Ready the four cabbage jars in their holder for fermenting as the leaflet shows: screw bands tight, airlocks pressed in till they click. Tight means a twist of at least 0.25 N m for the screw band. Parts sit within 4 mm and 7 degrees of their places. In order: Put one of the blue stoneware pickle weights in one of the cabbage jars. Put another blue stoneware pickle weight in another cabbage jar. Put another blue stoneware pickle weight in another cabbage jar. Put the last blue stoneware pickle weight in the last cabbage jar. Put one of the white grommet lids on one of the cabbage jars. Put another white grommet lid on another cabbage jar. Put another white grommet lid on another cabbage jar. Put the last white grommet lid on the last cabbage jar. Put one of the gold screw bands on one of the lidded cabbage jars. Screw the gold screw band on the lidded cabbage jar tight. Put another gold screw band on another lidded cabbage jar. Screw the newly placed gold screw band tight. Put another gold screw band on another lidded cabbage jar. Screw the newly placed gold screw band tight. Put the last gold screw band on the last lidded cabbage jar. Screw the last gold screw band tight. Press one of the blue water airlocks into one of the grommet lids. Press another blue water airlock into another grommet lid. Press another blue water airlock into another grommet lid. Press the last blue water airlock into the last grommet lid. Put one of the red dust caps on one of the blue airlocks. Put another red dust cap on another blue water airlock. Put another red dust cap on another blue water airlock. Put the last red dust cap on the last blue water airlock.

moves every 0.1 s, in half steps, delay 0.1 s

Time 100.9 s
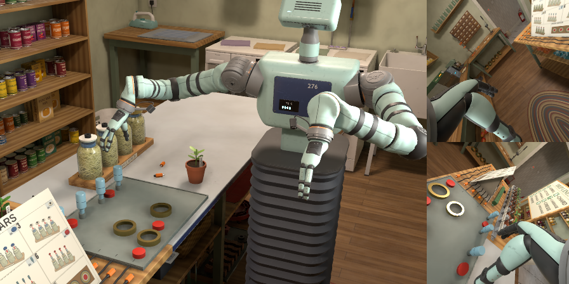C522 R433665634492599510462507408081t512490603i518588605m504589605e462637719 L560639528500600500534500594081t513510603i518411604m503410605e636624563

R643524448485432483500e496502492
R577512477490464487500e501508496
R529506492e503504502
Re503504502
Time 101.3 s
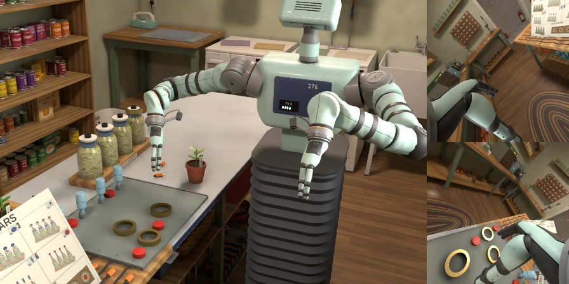C522 R458669624499600501504501400081t512490603i518588605m504589605e461637718 L560639528500600500534500594081t513510603i518411604m503410605e636624563

R503502500
hold
R503516500500494500500
R503552500500478500500
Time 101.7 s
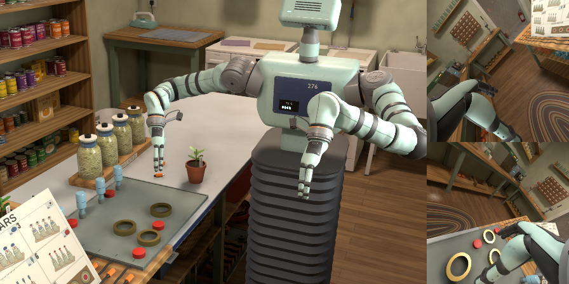C522 R459670624500600500505500400081t512490603i518588605m504589605e462638719 L560639528500600500534500594081t513510603i518411604m503410605e636624563

R503590500500462500500t501499500m499501501
R501620498500454500500e526568480
R503628500500456500500e529572472
R503608500499466502500i500502499e525556474
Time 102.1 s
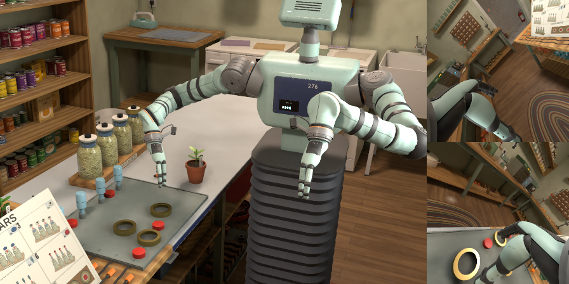C522 R459695624501600500536500407081t513489603i518588605m503590606e467651714 L560639528500600500534500594081t513510603i518411604m503410605e636624563

R503574500500480503500e516536482
R503536500502492501500
R503510500
Ri500503499
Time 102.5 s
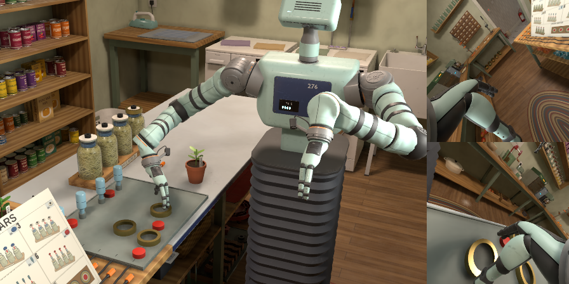C522 R459704624501600500545500411081t513489603i518586605m503590606e469656712 L560639528500600500534500594081t513510603i518411604m503410605e636624563

hold
hold
R501520498499500502500
R498540499t499502501i500497501m500497500
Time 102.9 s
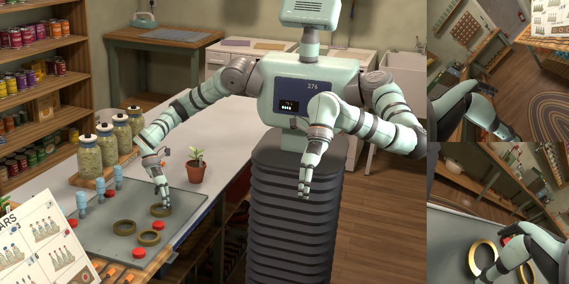C522 R459705624500600500545500411081t513489603i518588605m503590606e470657712 L560639528500600500534500594081t513510603i518411604m503410605e636624563

R498542499t499508501i500491501m500491500
R501534498t500512501i500489501m500488500
R503522500t500508501i500494500m501500500
R502512501t500503501i500503499m500503500
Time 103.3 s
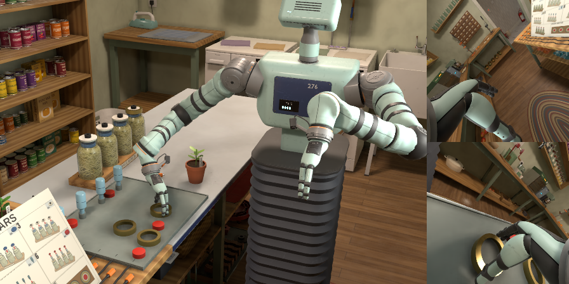C522 R459713624500600500545500411072t512495604i518579607m503581606e472660710 L560639528500600500534500594081t513510603i518411604m503410605e636624563

Rt500509503i500500501m500503500
Rt500513502i500493502m500497500
Rt501513502i500492502
Rt501514501i500491501m500496500
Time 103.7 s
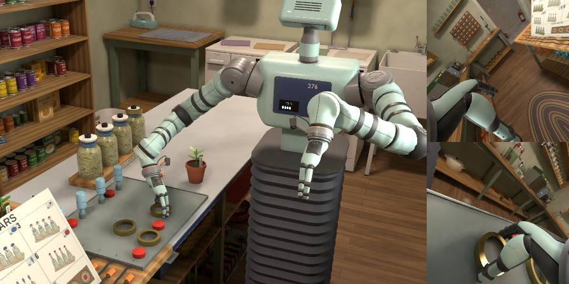C522 R459713624500600500545500411071t512499606i518582606m503583606e472660711 L560639528500600500534500594081t513510603i518411604m503410605e636624563

R500498500i499491501
R493476509500504500500i499490501m500497500
R482448526500508500500i499489501m500496500
R465434554500516500500t500512500e495454555
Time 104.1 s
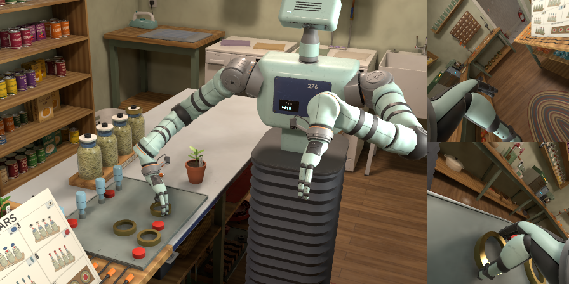C522 R457709626500600500543500410068t513501606i518581606m503582606e471656714 L560639528500600500534500594081t513510603i518411604m503410605e636624563

R451430576500524500500e505448568
R442430587500528500500e511442570
R438432588502528501500e516444566
R437436590502528501500
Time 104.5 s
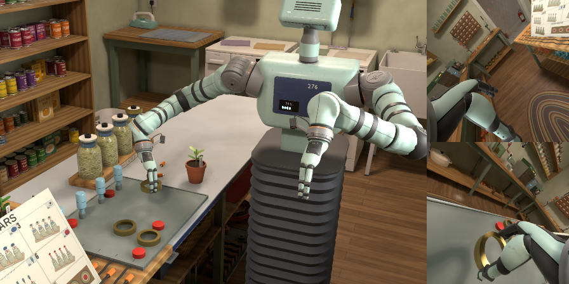C522 R444692645499600499523500403068t512500605i518580606m503581606e473645729 L560639528500600500534500594081t513510603i518411604m503410605e636624563

R437438590500528500500
R434438593501530498500
R436440594503530500500
R436444594502530501500
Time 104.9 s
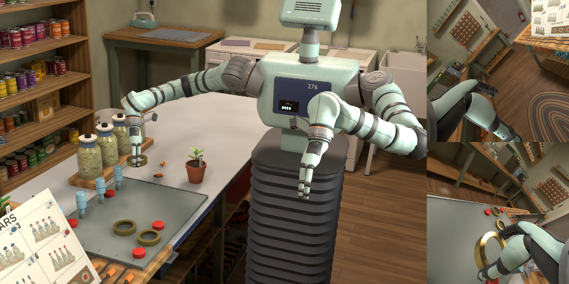C522 R431680663500600499504499400068t512500605i518580606m503581606e478634740 L560639528500600500534500594081t513510603i518411604m503410605e636624563

R433446595502530501500
R432448596502532501500
R430450598502532501500e506474512
R431456601502532501500e502498501
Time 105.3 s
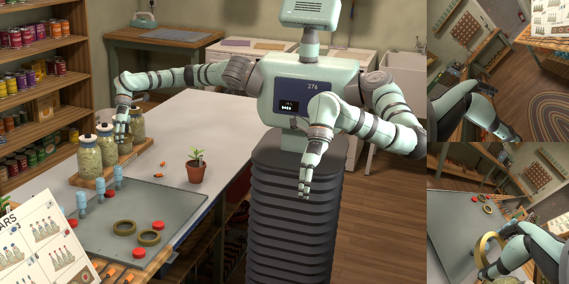C522 R416668684500600500481499402068t512500605i518580606m503581606e480627744 L560639528500600500534500594081t513510603i518411604m503410605e636624563

R431464601502532501500e491496495
R431482601502532501500
R434502593502532501500
R455528567502522501500
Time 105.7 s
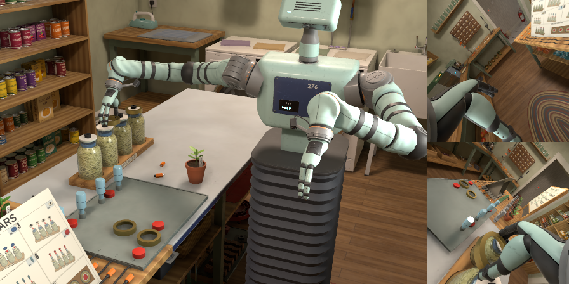C522 R401661706500600499459499409068t512500605i518580606m503581606e478626742 L560639528500600500534500594081t513510603i518411604m503410605e636624563

R477546535502512501500
R492534514
R499514502
hold
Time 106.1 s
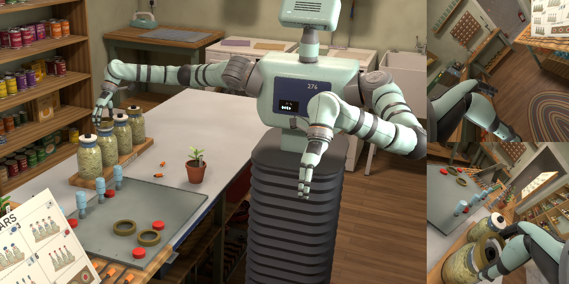C522 R396668713500600499452499413068t512500605i518580606m503581606e477629740 L560639528500600500534500594081t513510603i518411604m503410605e636624563

hold
R503500500502500501500
R503502500503500505500
R504504498504500508500t502514501i500491501
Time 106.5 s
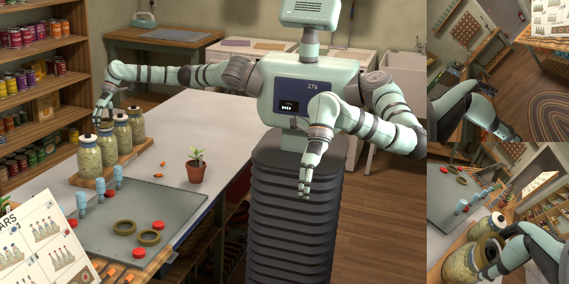C522 R396668713499600501451500413068t512500605i518580606m503581606e477630741 L560639528500600500534500594081t513510603i518411604m503410605e636624563

R504508498503500505500
R504510498
R501510498
R501510498
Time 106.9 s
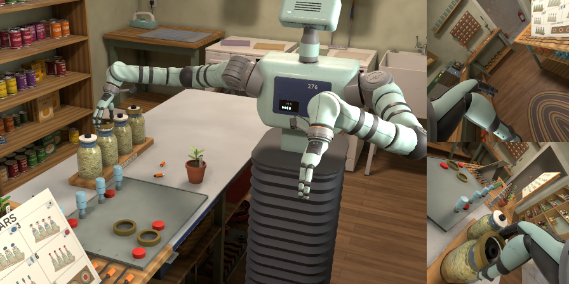C522 R396670713495600502451500413067t513501605i518581606m503581606e479631741 L560639528500600500534500594081t513510603i518411604m503410605e636624563

R501508498
R502504497
R502506497t500513501
R501510498
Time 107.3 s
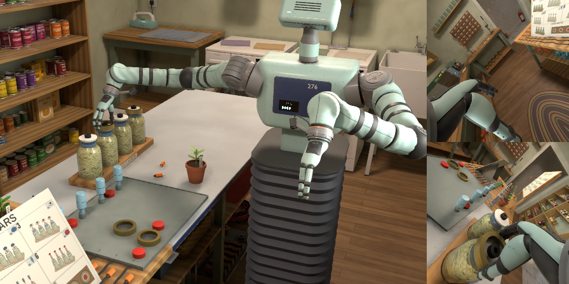C522 R396671713496600502451500413067t513501605i518581606m503581606e479632741 L560639528500600500534500594081t513510603i518411604m503410605e636624563

hold
hold
R501504498500520500500
R502504497500544500500
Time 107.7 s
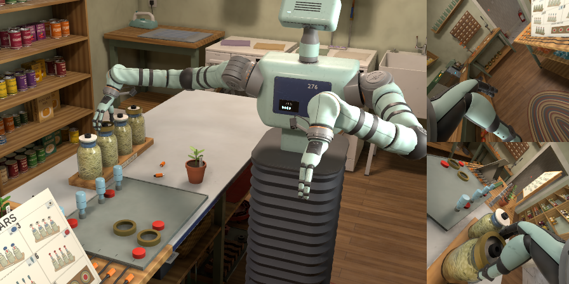C522 R396672713496600502450500414068t513500605i518580606m503581606e480633742 L560639528500600500534500594081t513510603i518411604m503410605e636624563

R502504497503574500500e535492527
R502506497501598498500e535500523
R501504496500610500500
R500504497502612501500
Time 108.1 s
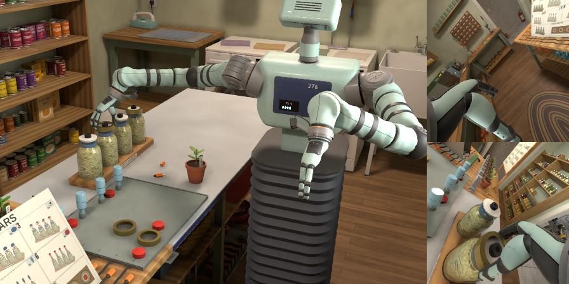C522 R396673713499600505409501458068t511501606i518581606m503582605e485631747 L560639528500600500534500594081t513510603i518411604m503410605e636624563

R500504497502612501500
R498504496502612501500
R498504496502614501500
R498504499502614501500
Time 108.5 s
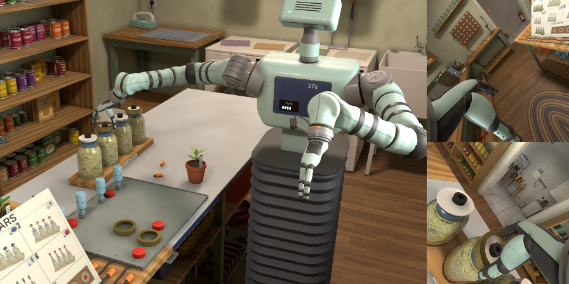C522 R396673712503600504408501540067t512501606i518581606m503582605e477627741 L560639528500600500534500594081t513510603i518411604m503410605e636624563

R498504499503612500500
R498502499503608500500
R497502500503588500500
R500502500501562498500t502509501i499492501
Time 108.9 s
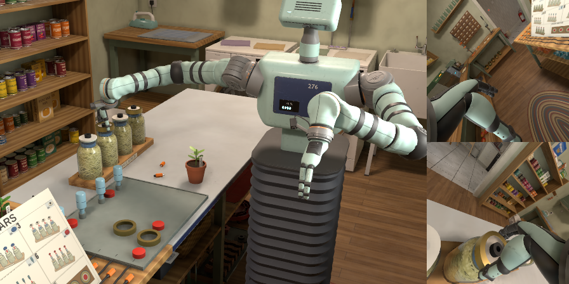C522 R395673712504600501467500594067t512501606i518581606m503581605e463621728 L560639528500600500534500594081t513510603i518411604m503410605e636624563

R502500501501532498500t501503500i500498500m500499500
R500500500501502498500t501500500i500501500m500501500
R501498498500474500500t500499500i500502500m500502500
R504494498500450500500t500499500i500502500m500503500
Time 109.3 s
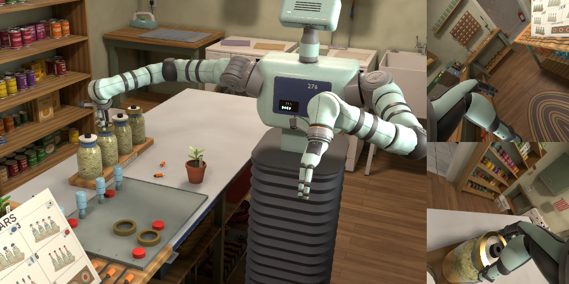C522 R395673712506600501482500598070t512499605i518582606m503582606e462620727 L560639528500600500534500594081t513510603i518411604m503410605e636624563

R504496498500426500500t500498500i500502500m500503500
R504500498500410500500t500495499i500504499m500506500
R503500500499402502500t500494499i500504499
R503500500499398502500t500494499i500504499e565518554
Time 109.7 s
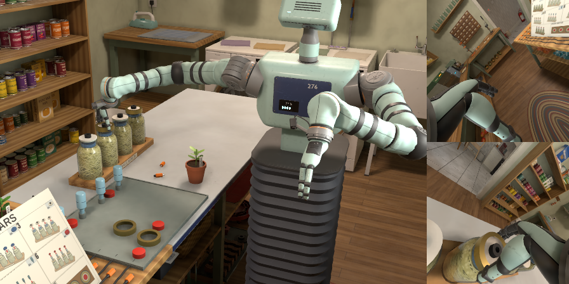C522 R396672712505600504430501572078t512496605i518586605m503587606e473627738 L560639528500600500534500594081t513510603i518411604m503410605e636624563

R504500498499398502500t501495499e562528541
R504500498499398502500e556544526
R503502500499400502500m500501500
R503504500499400502500
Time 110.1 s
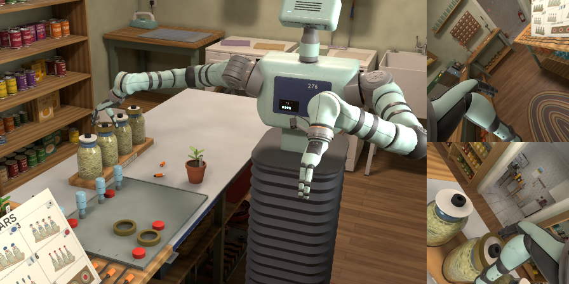C522 R396672712501600506400501502081t513490603i518589604m503589606e485633745 L560639528500600500534500594081t513510603i518411604m503410605e636624563

R503502500499400502500e506512499
R502500501497400500500
R500502500498400499500
R501502498498400499500
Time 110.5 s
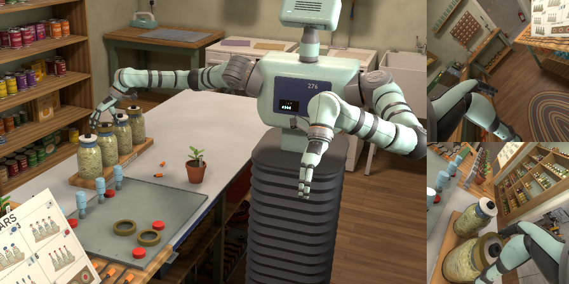C522 R396672713497600504426500433081t513490603i518589604m503590606e482634743 L560639528500600500534500594081t513510603i518411604m503410605e636624563

R501500498500398500500
R501500498500402500500t500502501i500497501m500497500
R501502498500418500500t500508501i500492501m500492500
R501506498500440500500t500512501i500489501m500488500
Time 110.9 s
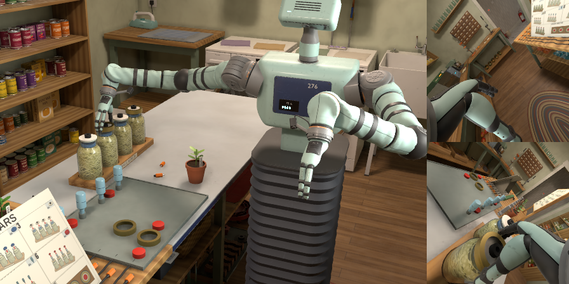C522 R396672713494600500491499400081t513491604i518588605m503588606e468631731 L560639528500600500534500594081t513510603i518411604m503410605e636624563

R501504498501468498500i500495500
Rt500503501i500501500m500496500
R501502498503498500500t499500501i500498501m501500500
Rt498503501i499493501m501497500
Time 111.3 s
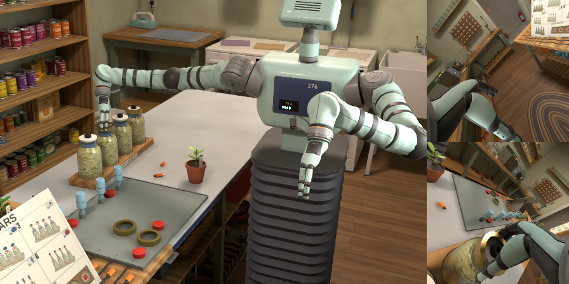C522 R396673713495600499512499401072t514497605i518582606m503581606e464629727 L560639528500600500534500594081t513510603i518411604m503410605e636624563

Rt499511502i499488501m501495500
R503500500500504500500t500514502m500495500
R503500500500520500500t500515502i500489501m500494500
R501502498500540500500
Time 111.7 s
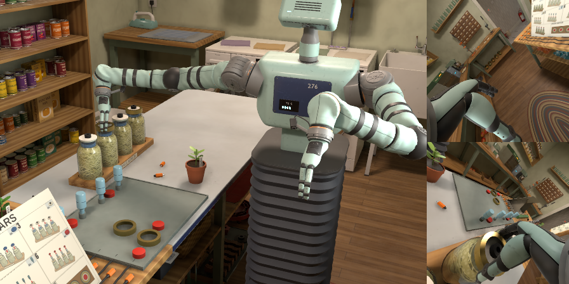C522 R396673713495600499506500400069t513498606i518579606m503580606e466630729 L560639528500600500534500594081t513510603i518411604m503410605e636624563

R501502498500568500500
R502502497500592500500e574530561
R502502497500602500500
R500502497499604502500
